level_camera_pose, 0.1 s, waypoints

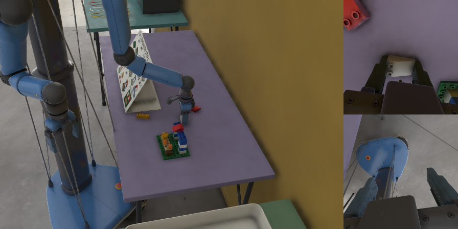R -361 945 939, 0 100 0, -62 0 -79, 94. L 112 1193 1374, 0 100 1, 11 1 -99, 47. Base. Camera 1969, 3 65 76, 100 -4 0
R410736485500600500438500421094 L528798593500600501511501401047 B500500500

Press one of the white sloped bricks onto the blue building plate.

L528792593500600501512501401037
